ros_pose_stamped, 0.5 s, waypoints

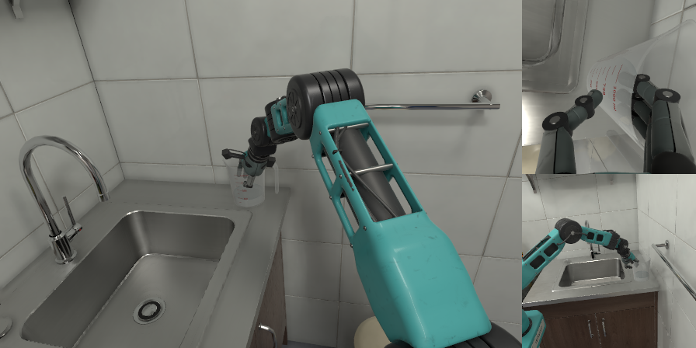R 416 -603 110, 44 -35 -83, 21 -85 48, 13, tips 0 -14 122, 19 16 124, 0 14 123, -19 14 123. Camera 145 223 604, 23 -84 -48, -97 -22 -8
pose: {position: {x: 0.4160, y: -0.6034, z: 0.1102}, orientation: {x: 0.943, y: 0.156, z: 0.198, w: 0.219}}
gripper: {position: 0.0134}
thumb: {thumb_x: 0.0000, thumb_y: -0.0144, thumb_z: 0.1216}
index: {index_x: 0.0193, index_y: 0.0163, index_z: 0.1235}
middle: {middle_x: 0.0000, middle_y: 0.0138, middle_z: 0.1229}
ring: {ring_x: -0.0193, ring_y: 0.0137, ring_z: 0.1229}

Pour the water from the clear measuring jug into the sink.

pose: {position: {x: 0.4160, y: -0.6031, z: 0.1099}, orientation: {x: 0.942, y: 0.157, z: 0.198, w: 0.219}}
gripper: {position: 0.0000}
thumb: {thumb_x: 0.0000, thumb_y: -0.0054, thumb_z: 0.1217}
index: {index_x: 0.0193, index_y: 0.0180, index_z: 0.1232}
middle: {middle_x: 0.0000, middle_y: 0.0050, middle_z: 0.1230}
ring: {ring_x: -0.0193, ring_y: 0.0123, ring_z: 0.1230}
